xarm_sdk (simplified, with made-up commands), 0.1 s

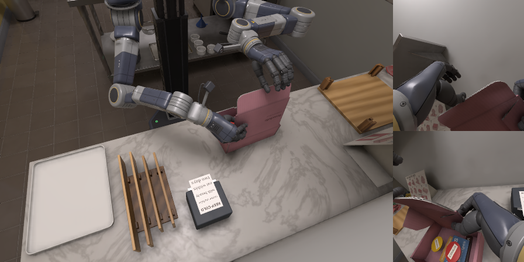R 594 70 985, -13 86 -50, 99 15 0, 7, tips 15 26 125, 21 47 125, 4 49 125, -13 48 121, -28 49 109. L 577 136 1133, 78 10 -62, -62 0 -78, 43, tips 14 -22 124, 21 -80 125, 4 -80 126, -13 -81 122, -28 -83 109. Base. Camera 922 -232 1567, -52 20 -83, 33 94 3
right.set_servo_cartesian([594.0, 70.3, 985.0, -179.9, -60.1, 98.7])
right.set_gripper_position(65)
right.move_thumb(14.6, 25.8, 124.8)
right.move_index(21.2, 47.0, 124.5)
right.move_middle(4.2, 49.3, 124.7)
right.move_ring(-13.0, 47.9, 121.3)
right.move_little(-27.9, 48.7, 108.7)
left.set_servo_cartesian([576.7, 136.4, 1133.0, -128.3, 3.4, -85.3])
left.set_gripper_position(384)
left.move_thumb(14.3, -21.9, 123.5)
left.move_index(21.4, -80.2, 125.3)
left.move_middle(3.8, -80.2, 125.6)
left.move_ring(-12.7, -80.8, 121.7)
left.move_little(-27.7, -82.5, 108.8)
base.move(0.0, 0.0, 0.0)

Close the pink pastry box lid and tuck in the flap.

right.set_servo_cartesian([596.2, 70.1, 985.3, -179.9, -60.1, 98.6])
right.set_gripper_position(0)
right.move_thumb(15.0, 40.2, 123.8)
right.move_index(21.2, 53.0, 124.6)
right.move_middle(4.2, 56.3, 124.7)
right.move_ring(-13.0, 58.4, 122.3)
right.move_little(-27.4, 57.2, 108.7)
left.set_servo_cartesian([561.0, 134.8, 1117.2, -119.2, 6.0, -80.0])
left.set_gripper_position(495)
left.move_thumb(15.7, -8.8, 124.5)
left.move_index(21.5, -80.3, 125.3)
left.move_middle(3.8, -80.4, 125.6)
left.move_little(-27.3, -82.1, 108.9)
